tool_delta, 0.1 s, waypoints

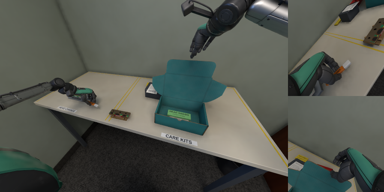R 212 120 455, -6 92 38, 32 -34 89, 26, tips 15 26 124, 21 67 126, 4 68 125, -13 68 122, -28 70 109. L -376 426 492, 2 100 2, -63 3 -77, 11, tips 16 -30 125, 21 -57 126, 4 -55 125, -13 -51 123, -28 -51 109. Base. Head 19 30. Camera 1288, -3 62 79, 100 5 0

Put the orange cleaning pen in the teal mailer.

R499500501t500500500m500499500r500500500l500500500 L578421457501500503489t501481494i500511496m500503498r500503499 B500499500 E499500
